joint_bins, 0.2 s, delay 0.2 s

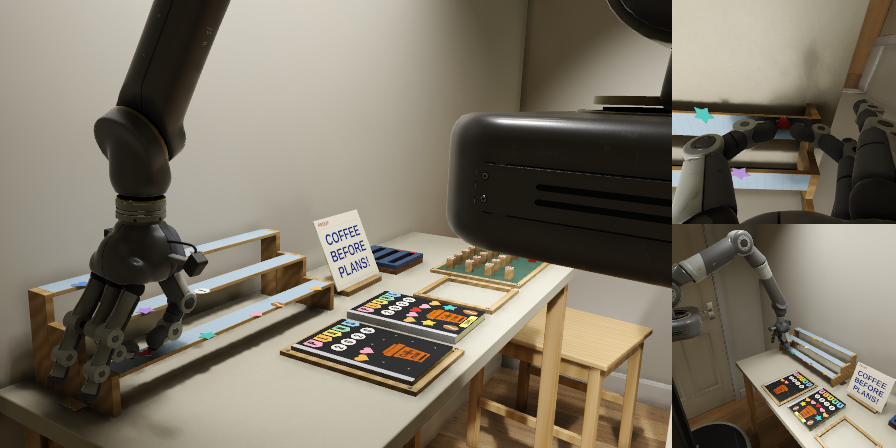R joints -8 57 5 95 -17 29 -88, 628 119 70, 6 1 -100, -17 99 0, 16, tips 0 -22 158, 30 99 175, 0 18 160, -30 99 175. Torso joints 909. Base. Camera -62 492 399, 67 -71 -21, -73 -69 2

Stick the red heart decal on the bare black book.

130 126 128 130 128 128 127 2 128 128 128 128 128 128 128 128 128 128 128 128 128 128 128 128
